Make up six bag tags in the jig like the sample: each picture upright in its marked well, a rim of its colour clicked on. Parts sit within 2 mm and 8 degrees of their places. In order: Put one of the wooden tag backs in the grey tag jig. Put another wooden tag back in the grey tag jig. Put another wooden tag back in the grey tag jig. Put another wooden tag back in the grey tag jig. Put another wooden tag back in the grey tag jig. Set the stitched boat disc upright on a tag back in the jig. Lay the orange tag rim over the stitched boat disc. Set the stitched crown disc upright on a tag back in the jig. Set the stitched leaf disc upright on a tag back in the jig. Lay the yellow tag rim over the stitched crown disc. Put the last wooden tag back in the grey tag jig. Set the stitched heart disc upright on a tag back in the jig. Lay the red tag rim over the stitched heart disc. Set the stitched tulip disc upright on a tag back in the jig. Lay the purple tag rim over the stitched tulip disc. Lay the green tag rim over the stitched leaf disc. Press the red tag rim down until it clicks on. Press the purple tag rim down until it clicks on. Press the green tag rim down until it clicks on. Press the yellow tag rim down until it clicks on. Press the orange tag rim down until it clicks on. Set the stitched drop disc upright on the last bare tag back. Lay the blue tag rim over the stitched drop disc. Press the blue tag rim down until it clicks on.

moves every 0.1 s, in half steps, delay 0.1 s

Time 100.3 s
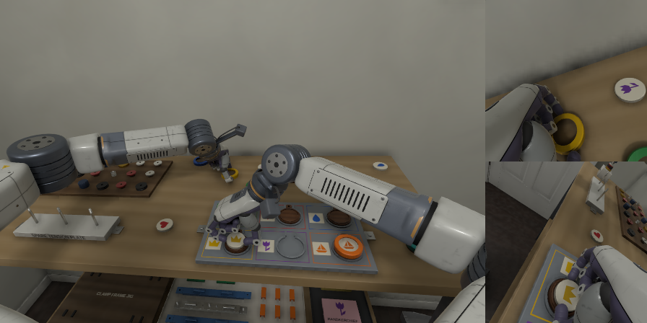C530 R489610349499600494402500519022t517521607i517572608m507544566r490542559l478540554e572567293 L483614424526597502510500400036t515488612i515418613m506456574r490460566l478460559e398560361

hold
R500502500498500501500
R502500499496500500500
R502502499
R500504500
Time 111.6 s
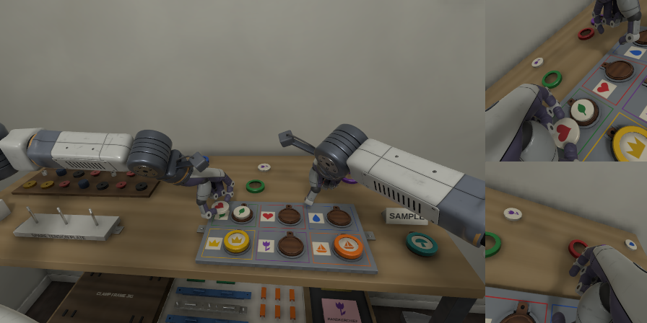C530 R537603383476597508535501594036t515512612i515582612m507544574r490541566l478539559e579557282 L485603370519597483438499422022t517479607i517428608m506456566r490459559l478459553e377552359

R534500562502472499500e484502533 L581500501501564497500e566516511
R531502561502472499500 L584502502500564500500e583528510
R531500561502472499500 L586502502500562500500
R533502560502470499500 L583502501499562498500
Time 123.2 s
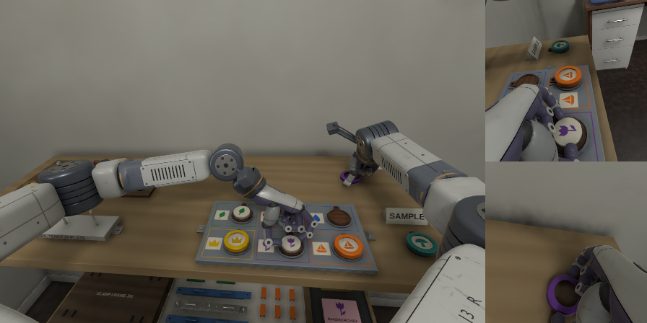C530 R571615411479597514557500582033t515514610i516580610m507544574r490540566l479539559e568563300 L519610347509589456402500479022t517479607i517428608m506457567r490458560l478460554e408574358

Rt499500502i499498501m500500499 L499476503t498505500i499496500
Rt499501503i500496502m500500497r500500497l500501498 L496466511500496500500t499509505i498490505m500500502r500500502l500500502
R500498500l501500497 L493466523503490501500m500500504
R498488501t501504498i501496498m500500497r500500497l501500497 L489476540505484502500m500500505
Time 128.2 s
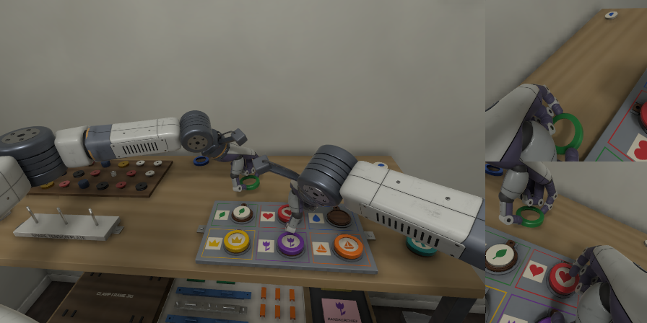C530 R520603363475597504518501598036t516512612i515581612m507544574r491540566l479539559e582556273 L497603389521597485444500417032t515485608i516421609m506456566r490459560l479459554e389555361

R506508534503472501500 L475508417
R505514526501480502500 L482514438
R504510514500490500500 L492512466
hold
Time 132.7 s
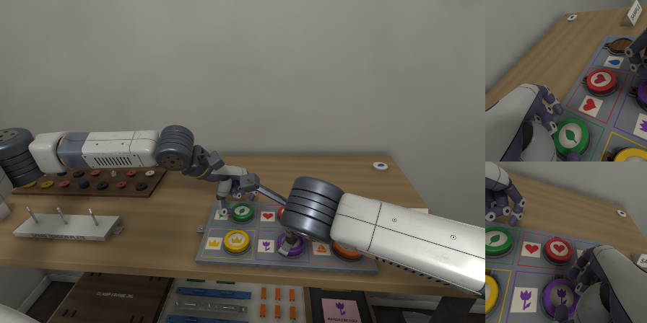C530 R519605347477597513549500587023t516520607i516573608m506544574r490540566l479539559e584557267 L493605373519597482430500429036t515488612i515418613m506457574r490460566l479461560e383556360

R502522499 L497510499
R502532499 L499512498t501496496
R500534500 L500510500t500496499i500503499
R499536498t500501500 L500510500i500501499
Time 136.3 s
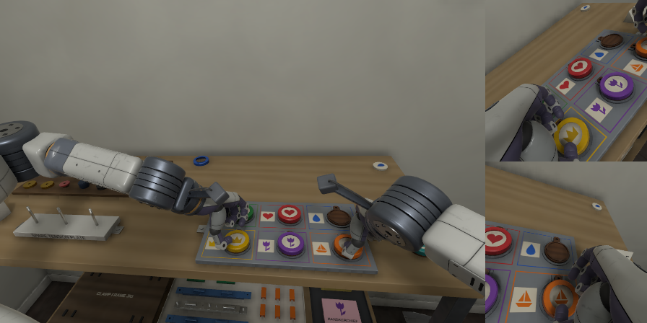C530 R547605343477597513549500587023t516521606i517573607m506543574r490540566l479539559e586559242 L490605350523597487451500413022t517479607i516427608m506457575r490460566l479461560e387553361

R500510500 L500510500
R500522500 L500520500
R500532500 L500530500
R500536500 L500534500
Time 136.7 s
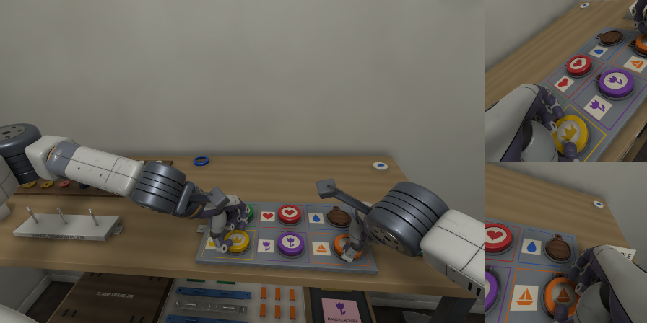C530 R547609343477597513549500587023t517520606i517572607m506543574r490540566l479539559e586560242 L490608350523597487451500413022t517479607i517427608m506457575r490460566l479461560e387555361

R500538500 L500534500
R500546500t500500501 L500542500i500501500e503516501
R501548502 L501544502t500496500i501507499m500500498r500500498l500500498
R502546504i500500502 L504540505t500492500i502511498m500500497r500500497l501500497
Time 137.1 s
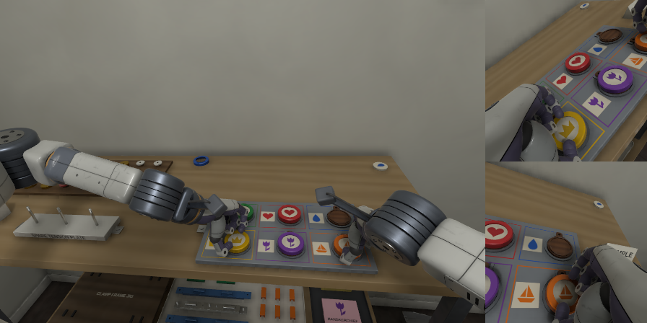C530 R547609343478596515549498587021t517523604i517574606m506543574r490540566l479539559e586560242 L490609349524596488450502413018t518476604i517428605m506457574r490460566l479461560e387556361

R502524505t499497503i500499502 L505518507t499495500i501508499m500500497
R502500505t499497504i500499503 L505494507t499497502i500502501m500500497r500500497l501499497
R502484504t499496504 L507476510t498501503i499496502m500500497r500500497
R500474500i499500502 L504468505t498507503i498491503m500500503r500500502l500500502
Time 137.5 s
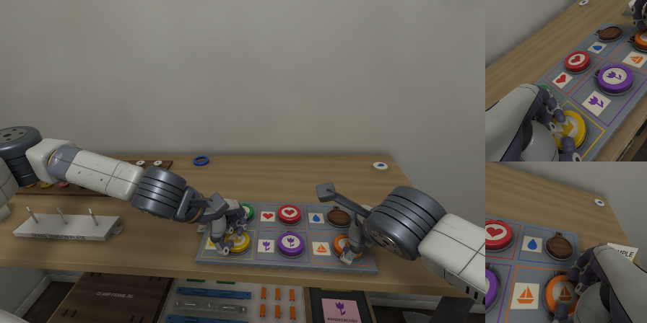C530 R547608344477597512549501587023t516520607i517573609m506543574r490540566l479539559e586561242 L490608350522597487451499413012t517472605i518434606m506457570r490460562l479460556e387555361

R498476496t500499500 L499476498t499507501r499499503l500500503
Rt500501499i500500499
R501498502 L500500500r500500502l500500502
Rt500502499
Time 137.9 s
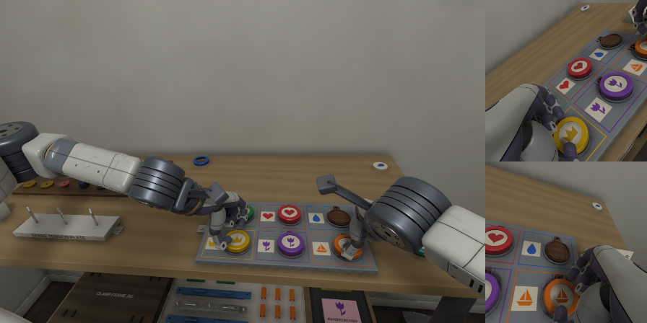C530 R547605343477597513549500587024t516520607i516573608m506543574r490540566l479539559e586560242 L490605350523597487451500413022t516479606i516427608m506457574r490459565l479460559e387553360

Rt500501499
hold
hold
hold
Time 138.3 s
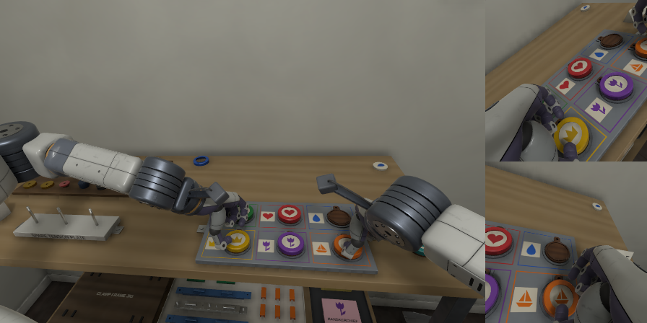C530 R547605343477597513549500587023t516521606i516573608m506543574r490540566l479539559e586560242 L490605350523597487451500413022t516479606i516427608m506457574r490460566l479461560e387553361

hold
R502500495 L502500499 B500500501
R509500490500502500500 L509500496500502500500 B500500505
R514500483500504500500 L516500493500504500500 B500500511
R519502479500506500500 L522500490500506500500 B500500515
R520502476500506500500 L521500489500506500500e520494500 B500500516
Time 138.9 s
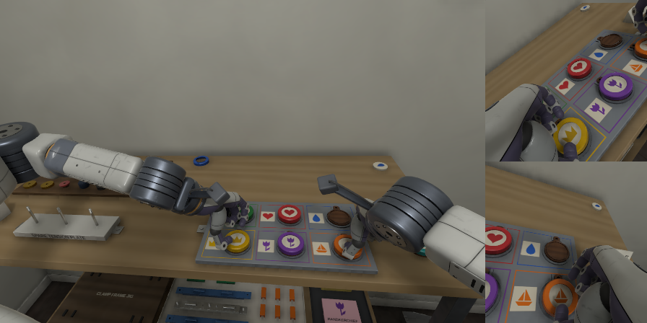C530 R547605343477597513549500587023t516521606i516573608m506543574r490540566l479539559e586560241 L490605350523597487451500413022t516479606i516427608m506457574r490460566l479461560e387553359

R520500479500506500500 L520500490500506500500e522494500 B500500515
R515500483500504500500 L517500493500504500500e515496500 B500500511
hold
L502502499
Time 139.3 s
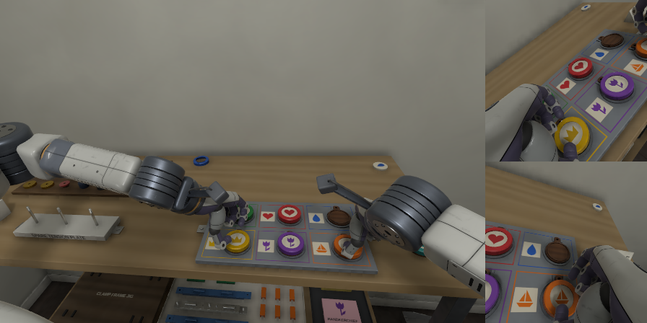C530 R547605343477597513549500587023t516521606i516573608m506543574r490540566l479539559e585560241 L490605350522597487451500413022t516479606i516427608m506457574r490460566l479461560e386552357

hold
hold
hold
R511492517501506502500t500498500i500502500 L500500500
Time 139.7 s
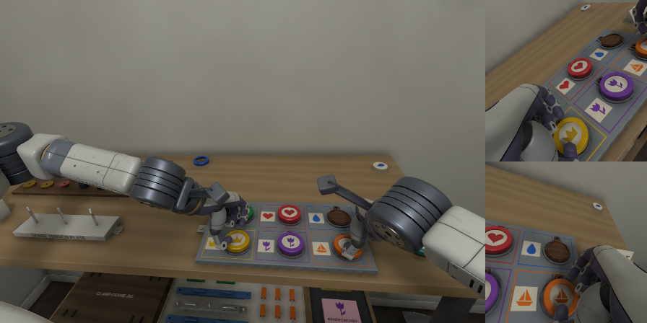C530 R547605343477597513549500587023t516521606i516573608m506543574r490540566l479539559e585560241 L490605350523597487451500413022t516479606i516427608m506457574r490460566l479461560e386552358

R525486538501514504500
R541488566505520507500
R554496582505524507500
R561500590505526509500
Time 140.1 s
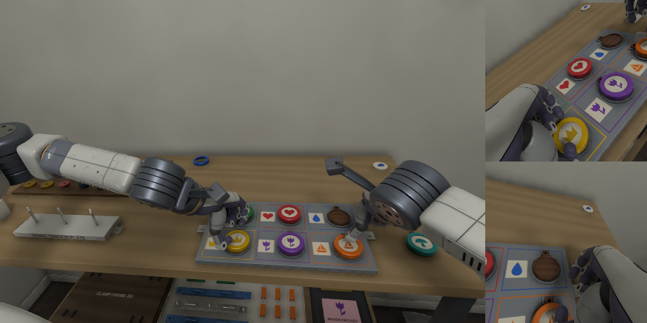C530 R554603353475595518558500581025t516519606i516575608m506543574r490540566l479539559e586560247 L490605350523597487451500413022t516479606i516427608m506457574r490460566l479461560e387552357

R562500594507528508500
R560500593508528505500
R560500593508528505500e491498574
R562500592508528505500e489498574
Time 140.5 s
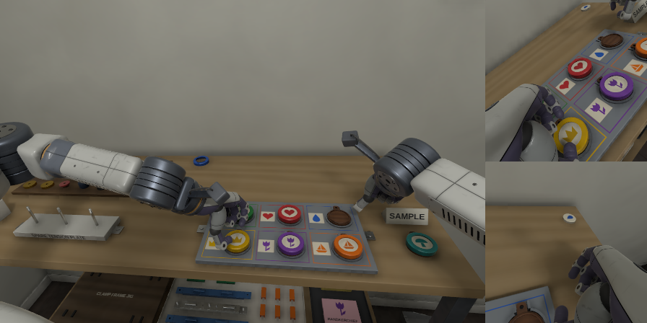C530 R568603376475593528575501566025t516519606i516575608m506543574r490540566l479539559e585560265 L490605350522597487451500413022t516479606i516427608m506457574r490460566l479461560e387552357

R562500592508528505500e483500576
R560502593508528505500e479504580
R561500595510528503500e473502582
R560500593510528503500e465502585
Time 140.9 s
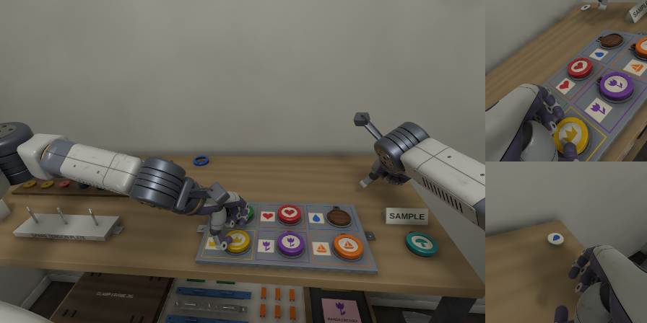C530 R581603396477590538586501550025t516519606i516575608m506543574r490540566l479539559e580560282 L490605350522597487451500413022t516479606i516427608m506457574r490460566l479461560e387552357

R560500593510530503500
R560508593510528503500
R559516591511528502500
R549524576509524501500
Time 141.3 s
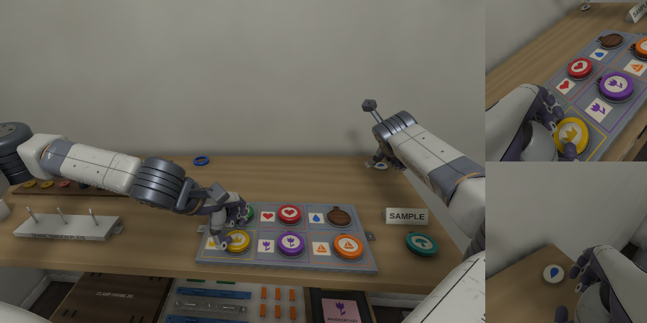C530 R594605416483586548595501532025t516519606i516575608m506543574r490540566l479539559e569563302 L490605350522597487451500413022t516479606i516427608m506457574r490460566l479461560e387552357

R535528555506518500500
R519518529504510499500
R508508510
hold
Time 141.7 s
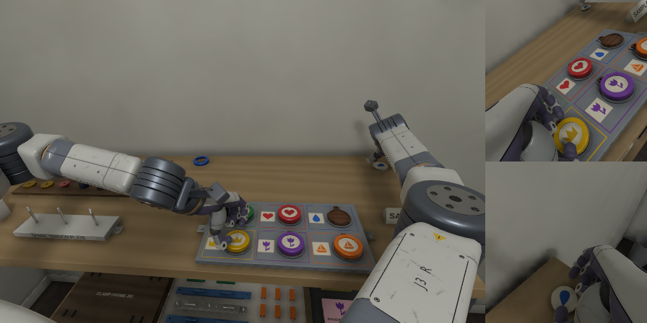C530 R599609423487585551597500524025t516519606i516575608m506543574r490540566l479539559e560565312 L490605350523597487451500413022t516479606i516427608m506457574r490460566l479461560e387552357

hold
R501508502
R501516502
R501522502
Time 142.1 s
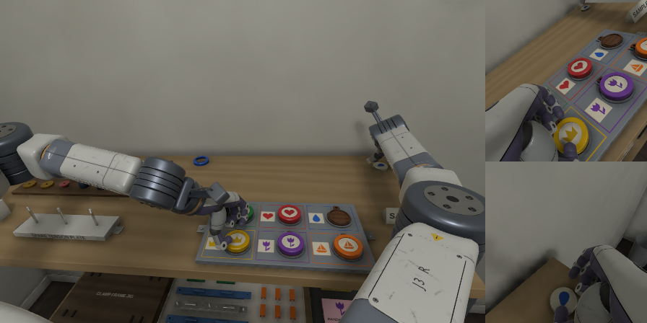C530 R599610423487585551597500524025t516519606i516575608m506543574r490540566l479539559e560566312 L490605350523597487451500413022t516479606i516427608m506457574r490460566l479461560e386552357

R501526502
R500524500
R500518500
hold
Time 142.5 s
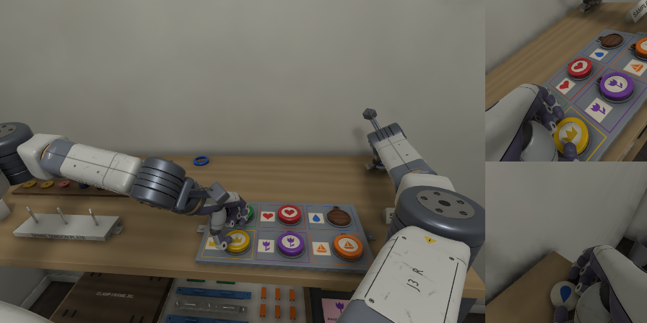C530 R599615424487585551597500524025t516519606i516575608m506543574r490540566l479539559e559568313 L490605350523597487451500413022t516479606i516427608m506457574r490460566l479461560e386552357

hold
R500500500
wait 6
Rt501505500i501495500
hold
Ri500495500
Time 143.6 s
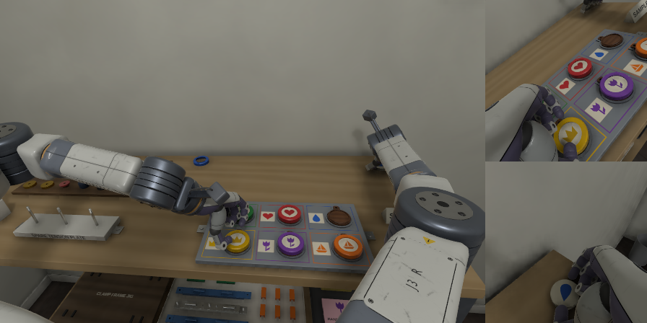C530 R599615424487585551597500524022t517521607i517572608m506543574r490540566l479539559e559569313 L490605350523597487451500413022t516479606i516427608m506457574r490460566l479461560e386552357

Rt499499500i500498499
Rt499501499i500496498m500500498r500501498l500500498
R500502500m500500497r500500497
R500494500t500504499m500500497l501500497
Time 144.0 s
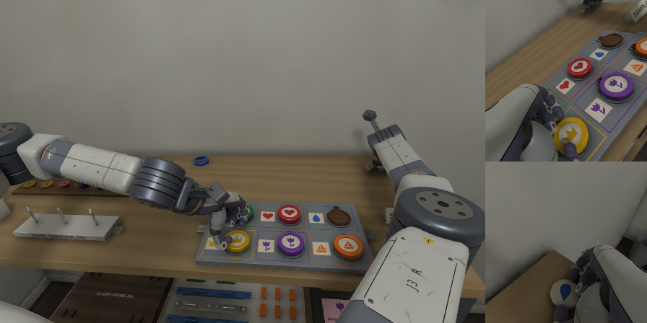C530 R599615424487585551597500524022t516520607i517571608m506544572r490540564l478539558e559568313 L490605350523597487451500413022t516479606i516427608m506457574r490460566l479461560e386552357

R500482500t500503499m500500497r500500497
R490466497501508502500m500500497l500501498e509476490
R471450490501522502500
R446448480500538500500r500501499
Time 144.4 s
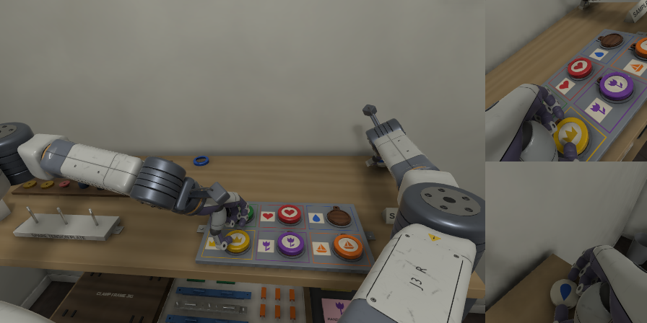C530 R597609423490585552599501517022t516521607i517572608m506544569r490540561l479540555e561564311 L490605350522597487451500413022t516479606i516427608m506457574r490460566l479461560e386552357

R420462468500552500500
R405482463500560500500
R401494462498564501500
R401504462498564501500e447496547
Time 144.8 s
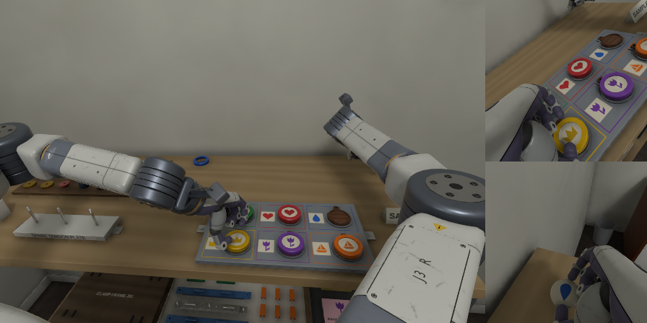C530 R580603415513585552597500476022t516521607i517572608m506544568r490541561l478540555e558561314 L490605350523597487451500413022t516479606i516427608m506457574r490460566l479461560e386552357

R399512463498564501500m500500499r499500499e434500552
R408520466498558501500t500503499l500500499e430506553
R428530473498548501500e436518541
R455526482498532501500m500501499r500501499
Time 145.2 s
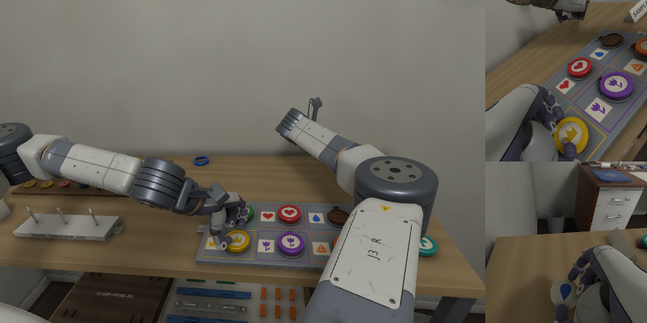C530 R562607408532584543579500439022t516521607i517572608m506544568r490541560l478540555e545562324 L490605350523597487451500413022t516479606i516427608m506457574r490460566l479461560e387552357

R478516491
Rl501500500
Rm500500501
Ri500497500r500500501
